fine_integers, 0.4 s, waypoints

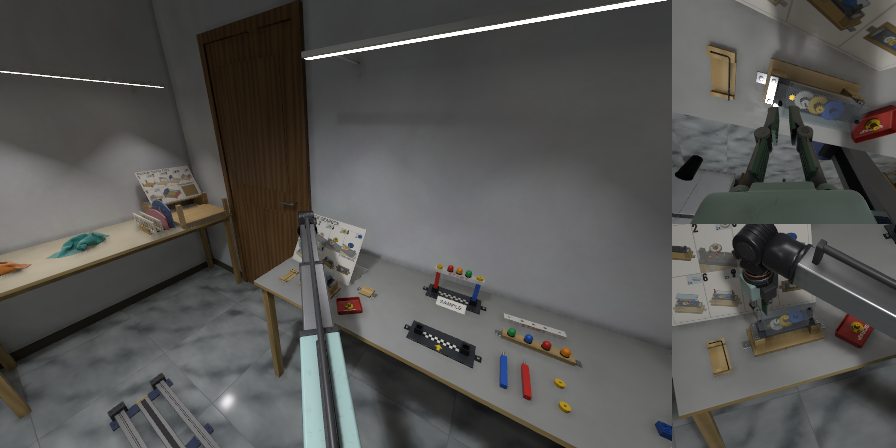R 658 -675 136, 0 0 -100, -95 -30 0, 13. Camera 5 92 771, 49 -77 -40, -84 -54 0
65776,-67498,13597,25306,-18543,-8,1298

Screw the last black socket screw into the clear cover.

66385,-67475,13629,27020,-16089,47,1300
